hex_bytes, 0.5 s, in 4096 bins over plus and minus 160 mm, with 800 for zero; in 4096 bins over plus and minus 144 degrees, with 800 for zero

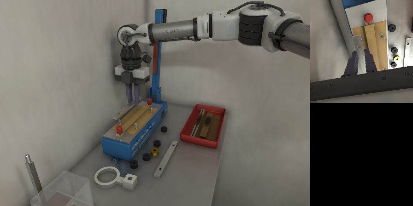R -77 308 675, 0 100 0, 92 0 -39, 17. Base. Camera 428, 0 43 90, 100 0 0

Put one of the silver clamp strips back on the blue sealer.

8178048C3800800800EBB800800800
